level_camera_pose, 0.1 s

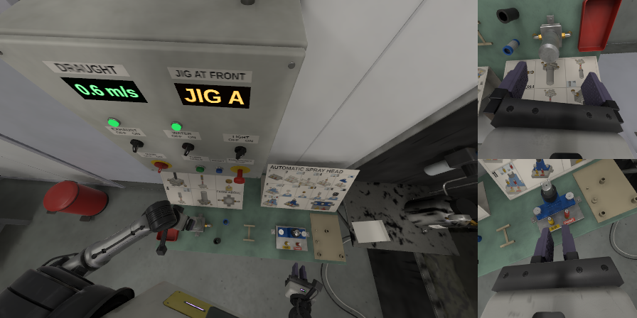R 245 784 -123, 27 59 76, 94 0 -33, 18. L -239 694 56, 0 100 0, -95 0 32, 94. Base. Camera 939, 0 90 44, 100 0 0
R561696219527559576594500467018 L440673264500600500405500532094 B500500500

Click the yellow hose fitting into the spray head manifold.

done
